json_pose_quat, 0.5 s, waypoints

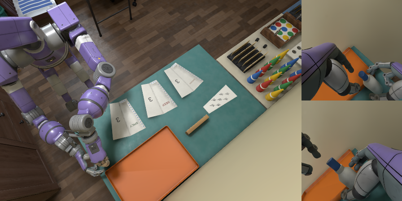R 718 -64 62, 56 80 -24, 82 -57 0, 58, tips 15 10 124, 24 83 125, 6 83 125, -10 40 66. L 708 -42 154, 11 -2 -99, -97 20 -11, 17, tips 15 -25 125, 15 -69 126, 6 -43 74, -10 -40 66. Base. Camera 884 112 1021, -29 22 -93, 60 80 1
{"right": {"position": [0.718, -0.064, 0.062], "rotation": [0.284, -0.699, -0.364, -0.546], "gripper": 0.058, "thumb": [0.015, 0.010, 0.124], "index": [0.024, 0.083, 0.125], "middle": [0.006, 0.083, 0.125], "ring": [-0.010, 0.040, 0.066]}, "left": {"position": [0.708, -0.042, 0.154], "rotation": [0.035, -0.630, 0.775, -0.040], "gripper": 0.017, "thumb": [0.015, -0.025, 0.125], "index": [0.015, -0.069, 0.126], "middle": [0.006, -0.043, 0.074], "ring": [-0.010, -0.040, 0.066]}, "base": [0.000, 0.000, 0.000]}

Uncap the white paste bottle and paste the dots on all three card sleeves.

{"right": {"position": [0.717, -0.064, 0.062], "gripper": 0.041, "thumb": [0.015, 0.019, 0.125], "index": [0.024, 0.074, 0.125], "middle": [0.006, 0.075, 0.125]}, "left": {"gripper": 0.016, "thumb": [0.015, -0.024, 0.125]}}
